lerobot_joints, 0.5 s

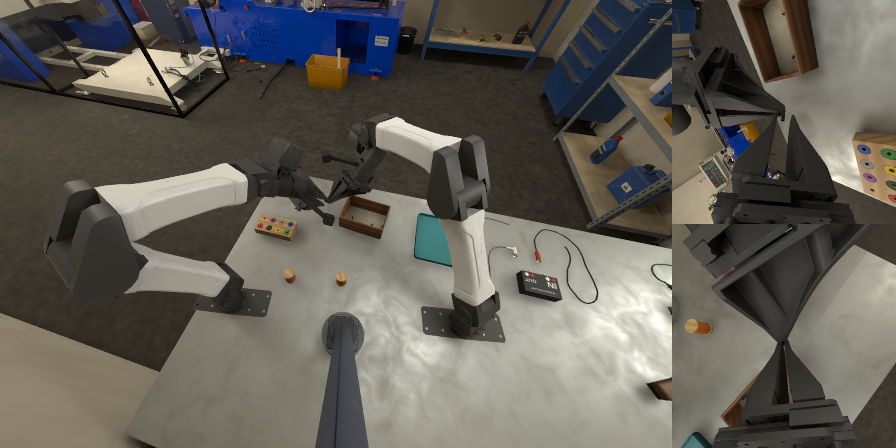R joints 35 41 65 75 52 89, 341 67 113, -36 50 -79, 81 58 -1, 4. L joints 32 -18 133 23 90 74, 327 83 121, 57 -36 -73, -45 61 -65, 18. Camera -89 7 633, 55 6 -83, 10 -100 0
{"right_j1.pos": 35.0, "right_j2.pos": 40.8, "right_j3.pos": 65.4, "right_j4.pos": 74.8, "right_j5.pos": 52.1, "right_j6.pos": 89.0, "right_grip.pos": 5, "left_j1.pos": 32.0, "left_j2.pos": -18.4, "left_j3.pos": 132.9, "left_j4.pos": 22.7, "left_j5.pos": 89.8, "left_j6.pos": 73.5, "left_grip.pos": 24}

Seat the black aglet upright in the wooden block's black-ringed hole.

{"right_j1.pos": 34.9, "right_j2.pos": 40.8, "right_j3.pos": 65.4, "right_j4.pos": 74.8, "right_j5.pos": 52.2, "right_j6.pos": 89.0, "right_grip.pos": 0, "left_j1.pos": 32.2, "left_j2.pos": -18.4, "left_j3.pos": 133.0, "left_j4.pos": 22.2, "left_j5.pos": 90.1, "left_j6.pos": 73.9, "left_grip.pos": 0}
